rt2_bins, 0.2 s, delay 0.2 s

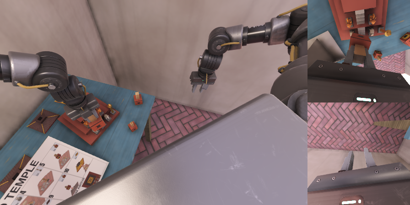R 401 -447 124, 0 0 -100, 45 89 0, 31. L 470 93 167, 0 0 -100, 16 -99 0, 26. Base. Camera 112 -31 716, 47 -24 -85, -46 -89 0

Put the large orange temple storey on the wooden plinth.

0 128 128 128 128 128 128 183 153 137 129 128 128 49 218 128 128 128
